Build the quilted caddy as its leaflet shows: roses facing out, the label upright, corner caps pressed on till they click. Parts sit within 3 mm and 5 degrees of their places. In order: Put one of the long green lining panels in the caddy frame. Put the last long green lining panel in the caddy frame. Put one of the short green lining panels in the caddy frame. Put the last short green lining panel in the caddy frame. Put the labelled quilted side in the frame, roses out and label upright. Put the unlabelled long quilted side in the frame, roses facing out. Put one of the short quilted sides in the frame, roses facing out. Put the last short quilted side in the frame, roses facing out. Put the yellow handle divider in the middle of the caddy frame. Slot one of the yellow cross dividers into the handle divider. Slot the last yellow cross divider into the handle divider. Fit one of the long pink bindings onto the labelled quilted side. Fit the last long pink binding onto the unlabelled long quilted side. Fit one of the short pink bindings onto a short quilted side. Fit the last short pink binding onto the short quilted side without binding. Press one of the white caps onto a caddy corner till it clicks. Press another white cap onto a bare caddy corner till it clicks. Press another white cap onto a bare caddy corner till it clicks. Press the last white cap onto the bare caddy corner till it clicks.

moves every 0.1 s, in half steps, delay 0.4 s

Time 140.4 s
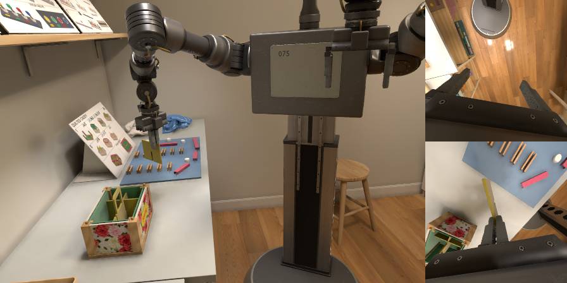C521 R439604510500600501562500578004e462498464 L582542426500600500591500459110e644463413

R483480380500464500500e555494475
R485478380500464500500
R485478382500464500500
R483478382498464501500
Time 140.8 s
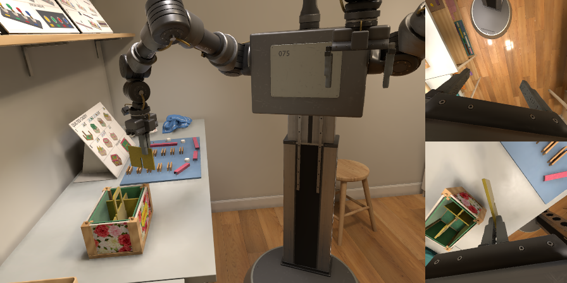C521 R435599487500600500541500591004e477495455 L582542426500600500591500459110e644463413

R483478382498466501500
R484482384498470501500
R485494398498478501500
R488510416498484501500
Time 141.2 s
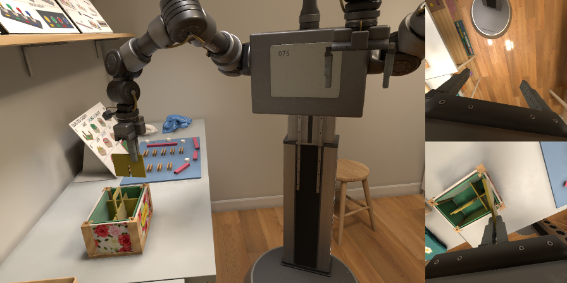C521 R432595464500600501518499598004e485495452 L582542426500600500591500459110e644463413

R492534448
R495552474500496500500
R498552492
R500540500
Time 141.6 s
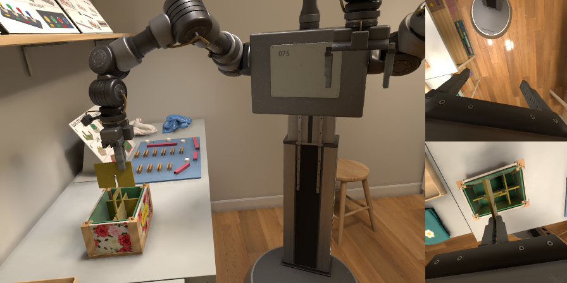C521 R429593442500600500499500600004e485497451 L582542426500600500591500459110e644463413

R501522502
hold
hold
hold
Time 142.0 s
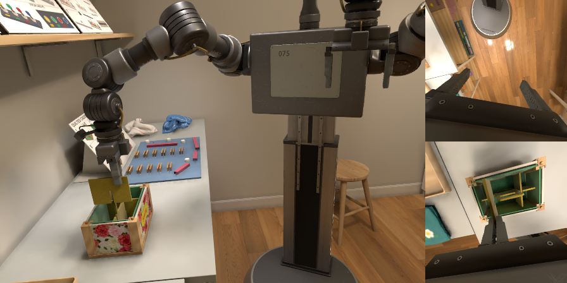C521 R428600437500600501496499600004e483503449 L581542426500600500591500459110e644463413

hold
R500524500500498500500
R500550500
R501572502
